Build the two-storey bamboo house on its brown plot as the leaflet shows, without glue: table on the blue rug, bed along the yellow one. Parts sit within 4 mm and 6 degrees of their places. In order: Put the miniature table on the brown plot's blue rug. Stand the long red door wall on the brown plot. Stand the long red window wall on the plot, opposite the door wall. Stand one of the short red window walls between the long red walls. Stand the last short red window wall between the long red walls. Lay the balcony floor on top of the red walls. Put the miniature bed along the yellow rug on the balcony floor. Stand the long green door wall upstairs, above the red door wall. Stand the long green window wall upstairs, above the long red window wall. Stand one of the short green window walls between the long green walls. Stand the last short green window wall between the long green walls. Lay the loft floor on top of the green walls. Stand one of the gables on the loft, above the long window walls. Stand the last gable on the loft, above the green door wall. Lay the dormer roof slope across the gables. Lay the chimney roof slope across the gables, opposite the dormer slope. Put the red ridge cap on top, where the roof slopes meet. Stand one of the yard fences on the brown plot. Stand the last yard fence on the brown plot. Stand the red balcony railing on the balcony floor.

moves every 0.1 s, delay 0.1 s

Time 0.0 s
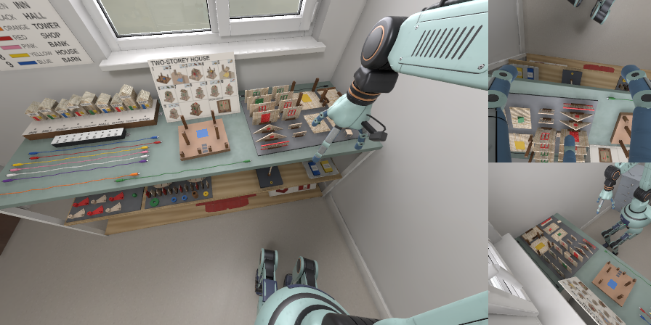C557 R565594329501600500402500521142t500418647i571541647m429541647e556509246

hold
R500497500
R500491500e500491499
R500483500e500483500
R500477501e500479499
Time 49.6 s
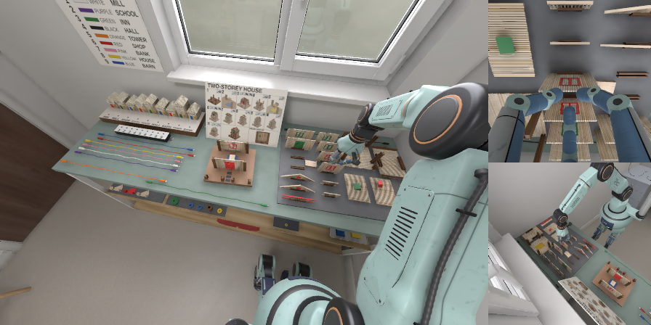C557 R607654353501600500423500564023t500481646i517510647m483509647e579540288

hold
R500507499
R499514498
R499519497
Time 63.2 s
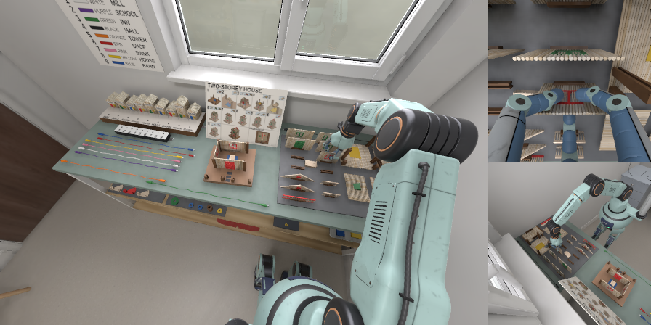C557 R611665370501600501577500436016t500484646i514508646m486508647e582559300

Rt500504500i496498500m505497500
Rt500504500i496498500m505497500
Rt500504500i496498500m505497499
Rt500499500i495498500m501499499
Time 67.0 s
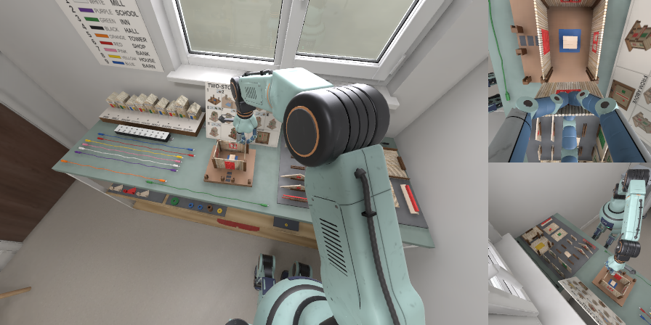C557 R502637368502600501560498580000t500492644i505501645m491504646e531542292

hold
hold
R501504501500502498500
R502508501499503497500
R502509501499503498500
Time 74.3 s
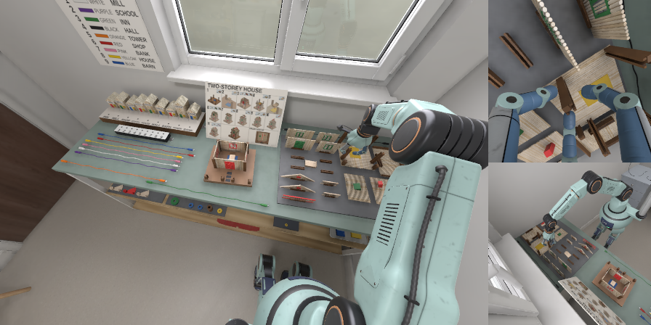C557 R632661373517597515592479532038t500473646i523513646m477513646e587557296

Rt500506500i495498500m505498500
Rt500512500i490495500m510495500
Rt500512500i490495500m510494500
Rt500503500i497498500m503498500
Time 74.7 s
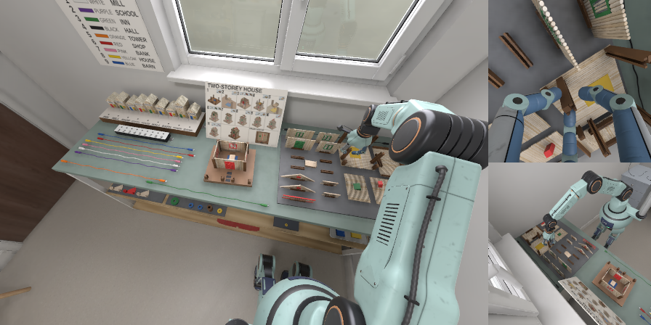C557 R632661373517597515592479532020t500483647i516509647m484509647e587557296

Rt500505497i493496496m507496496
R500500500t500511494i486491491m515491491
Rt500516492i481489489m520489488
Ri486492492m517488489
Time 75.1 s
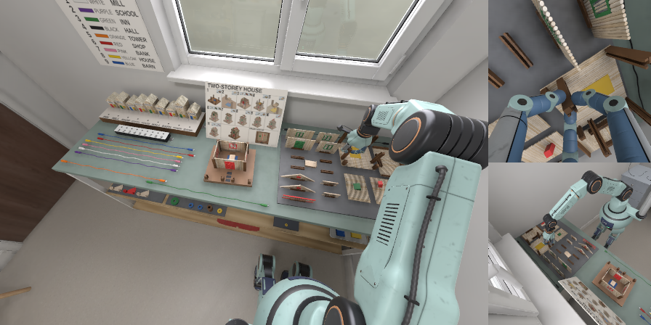C557 R632661373517597515592479532008t500486645i507504642m490509645e587557296

Ri490494494m514487490
hold
Rm514486490
R500498500501500499500
R500491499504500499500
R499481499507500499500m513485490
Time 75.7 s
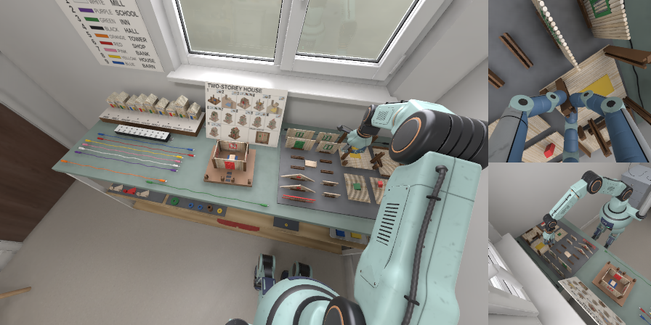C557 R632661373517597516592478532007t500487645i507504642m490509645e587555295

R498468499
R495457499t500514493i490493493m515483488
R487449499t500516492i488491491m518482486
R476447498500500500500t500518490i485490489m520481483
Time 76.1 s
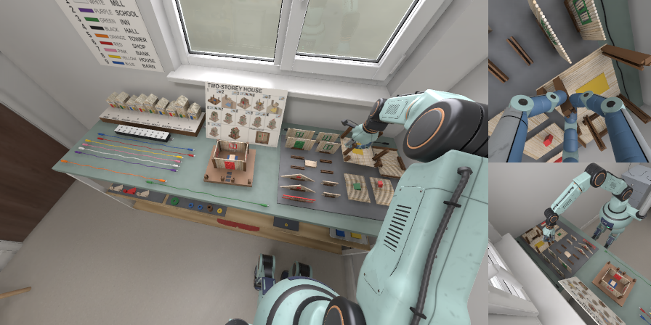C557 R630646372518596521592476531007t500487645i506504642m489508645e583544290

R463453497t500519489i485490488m521480482
R452463496
R444477496i486490489
R440487496
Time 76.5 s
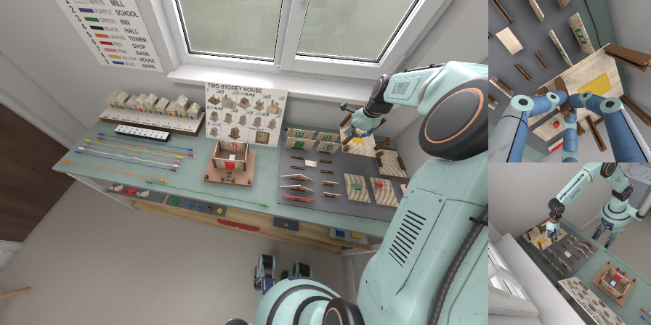C557 R613627371518596522592476531006t500487645i505504642m489508645e572532283

R437494495
R437498495
R437499495m521479481
R437500495500499500500
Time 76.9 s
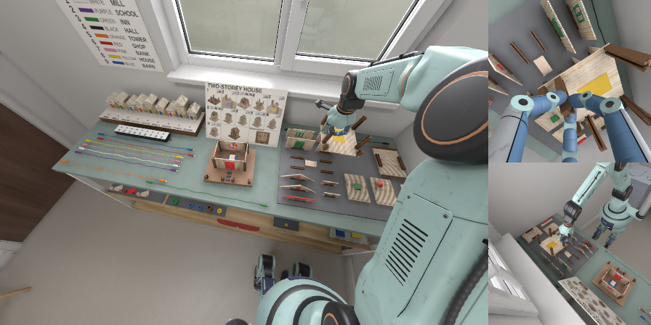C557 R586625369518596522592476531006t500487645i505504642m489508645e561526279

R438500495
R437500495t499520489i487491490
R438499495
R438499495
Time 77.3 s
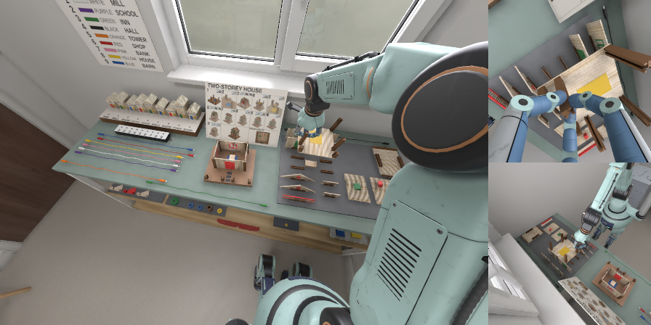C557 R559625367518596522592475531006t500487645i505504642m488507645e551524277

R437500495
R437500495
R438500495t499519489i488491491m521479481
R438500495500499500500
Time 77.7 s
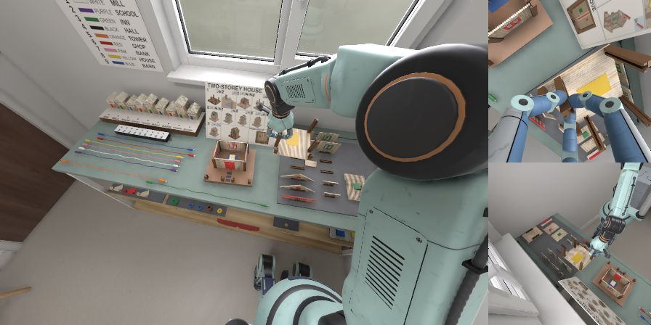C557 R531625365518596522592476531006t500487645i505504642m488507645e541525278

R438500495
R438500495
R438500495
R438500495
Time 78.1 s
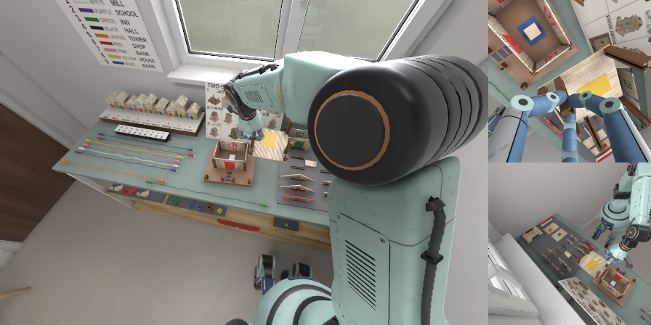C557 R504625363518596522592475532006t500487645i505504642m488507645e529530280

R437502495t499520489i489492491m521478481
R438504495500499500500
R444508495t499519490m520478481
R454511496
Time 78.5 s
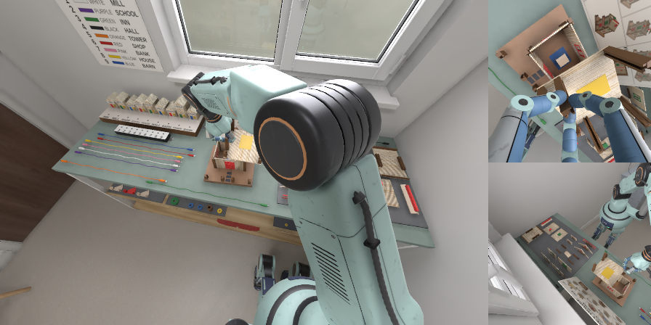C557 R477626361518596522591476532006t500486645i505504642m488507645e515539283

R468515497t499520489i490492492
R481516498
R492510500
R499503500t499520489
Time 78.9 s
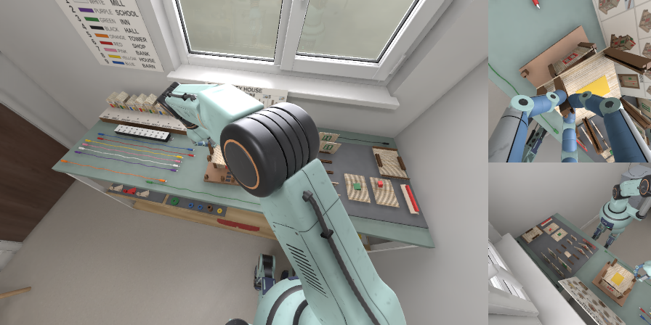C557 R465632360518596522591476532006t500486645i505503642m488506645e508546284

Rt499520489i491492493
Rt499520489
R500500500t499520489
R500502501498498498500t499520489
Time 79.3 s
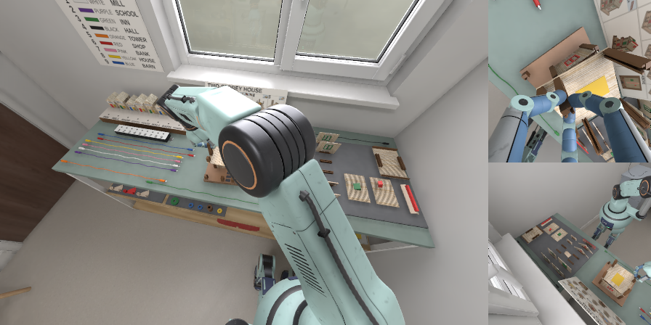C557 R465633360517596522591476533006t500486645i505503642m488506645e508546284

R500505502496496497500t499520489i491493493
R501506502494496497500t499520488
R501505502494496497500t499520488i492493493
R501506502t498520489
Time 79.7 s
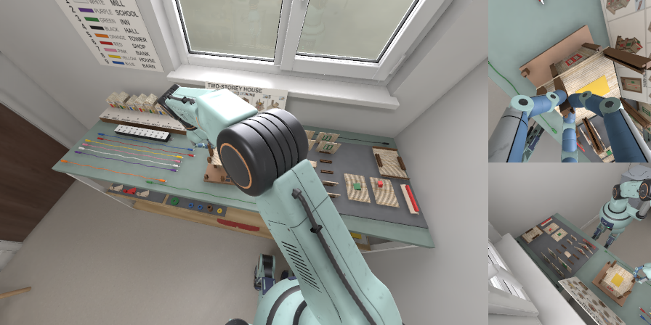C557 R465635361520597517589475539006t500486645i505503642m488506645e506551287

R500507501499499498500t498520489
R500507500t498520489i492493494
R500507500t498520489
R500504500t498520489i493493494
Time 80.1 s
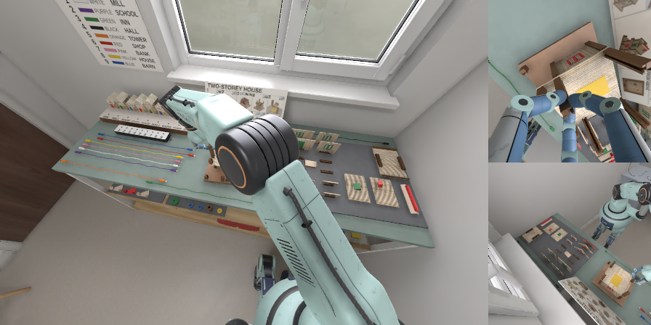C557 R465638361522597515588474541006t500486645i505503642m488506645e505553288

Rt498520489m520478480
Rt498520489
Rt498520489
R500501500500500500500t499515492i495495496m518486486
Rt500505498i498498499m506494497
Rt500499500i501500500m499500500
Rt500497500i503501500m497501500
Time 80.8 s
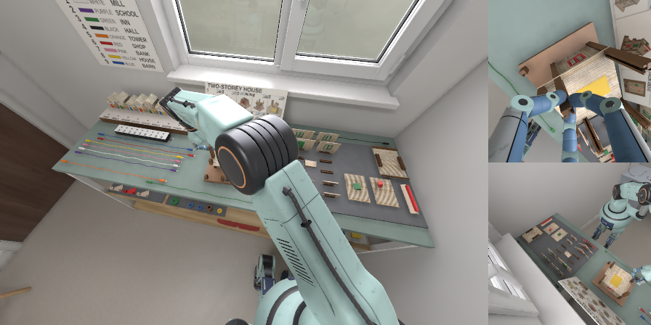C557 R465638361521597515588474541009t500485646i506504643m487508646e505553288

Rt500495500i504502500m496501500
Rt500488500i514508502m490505500
Rt500488501i514508503
Rt500494501i511506503
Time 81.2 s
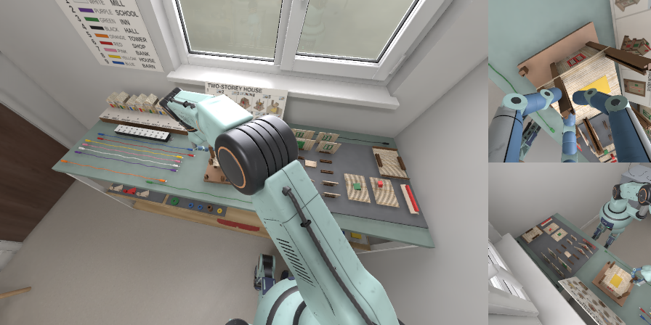C557 R465639361521597515588474541031t500474646i517510644m479512646e505553288

Ri506503502m498502501
hold
R500498500
R500490500
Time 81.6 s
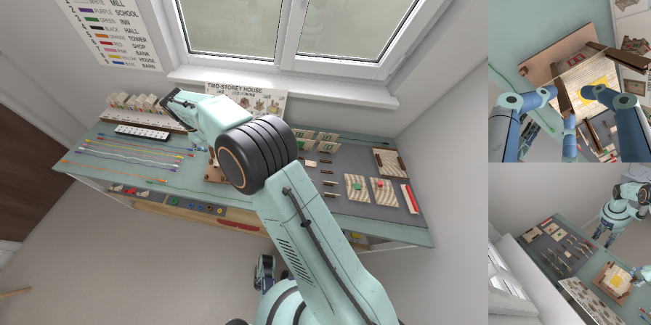C557 R465638361522597515588474541037t500473647i523513646m477514647e505553288

R500480500
R501474499
R504474500t500494500i506504500m495503500
R517480501t500491500i509505500m491505500
